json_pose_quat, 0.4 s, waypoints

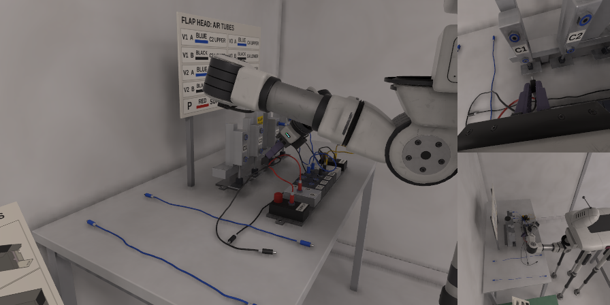R 627 -320 1011, 67 0 -75, 0 -100 0, 10. Base. Camera 256 586 1300, 48 -83 -28, -86 -50 1
{"arm": {"position": [0.627, -0.320, 1.011], "rotation": [0.000, -0.935, 0.002, -0.356], "gripper": 0.010}, "base": [0.000, 0.000, 0.000]}

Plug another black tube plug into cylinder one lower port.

{"arm": {"position": [0.651, -0.320, 0.991], "rotation": [-0.002, -0.935, 0.006, -0.356], "gripper": 0.000}}
